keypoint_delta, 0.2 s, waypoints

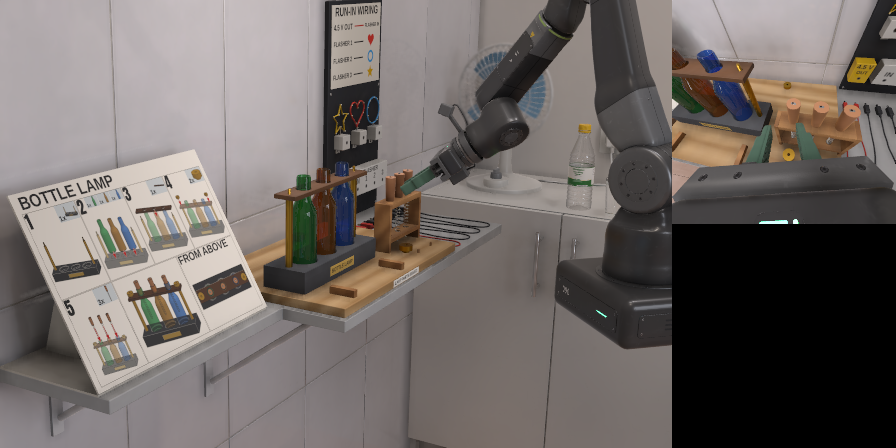R 153 430 1918, -78 59 20, 25 0 97, 33. Camera 586, 0 26 97, 100 -2 0

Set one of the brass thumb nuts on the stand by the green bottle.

R499548499499499506503500505
